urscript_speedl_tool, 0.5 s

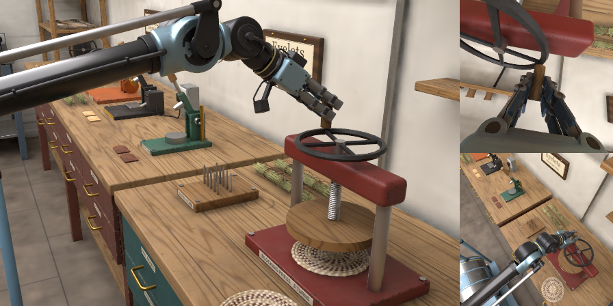R 205 250 988, 76 58 31, -37 0 93, 24. Camera 1479, 0 34 94, 100 0 0

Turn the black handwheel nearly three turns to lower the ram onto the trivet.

speedl(in_tool([-0.072, -0.100, 0.103, 0.00, 0.00, 0.00]), a=5)
rq_move(255)
